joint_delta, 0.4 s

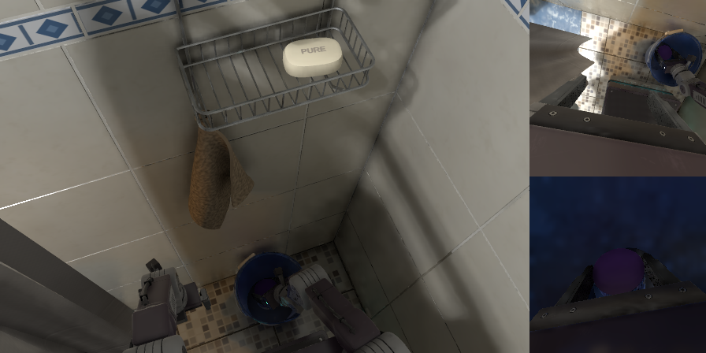R joints -10 120 61 -19 -31 -169, 427 -77 85, 43 25 -87, 33 -94 -11, 84. L joints -3 14 131 0 36 3, 334 173 560, 0 0 -100, 0 -100 0, 110. Torso joints 270. Camera 73 57 1689, 43 -16 -89, -33 -94 0

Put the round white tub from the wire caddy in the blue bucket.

R502497505498498500495 L499499500500501501500 T493
